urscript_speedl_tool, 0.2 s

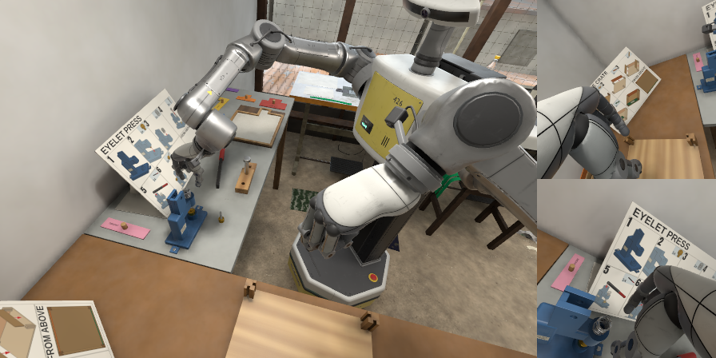R -203 535 541, -1 100 0, -88 -1 48, 26, tips 14 22 134, 16 80 135, 7 47 80, -11 43 71. L 113 324 211, 0 100 0, 95 0 31, 22, tips 14 -24 134, 16 -78 135, 7 -47 80, -11 -43 72. Base. Camera 712, 5 69 72, 100 -7 0

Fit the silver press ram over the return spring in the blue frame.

speedl(in_tool([-0.200, -0.034, -0.017, 0.00, 0.00, 0.00]), a=5) # right
rq_move(192) # right
set_thumb([0.000, 0.000, 0.000]) # right
set_index([0.000, 0.000, 0.000]) # right
set_middle([0.000, 0.000, 0.000]) # right
set_ring([0.000, 0.000, 0.000]) # right
speedl(in_tool([0.000, 0.000, 0.000, 0.00, 0.00, 0.00]), a=5) # left
rq_move(200) # left
set_thumb([0.000, 0.000, 0.000]) # left
set_index([0.000, 0.000, 0.000]) # left
set_middle([0.000, 0.000, 0.000]) # left
set_ring([0.000, 0.000, 0.000]) # left
set_base([0.000, 0.000, 0.00])
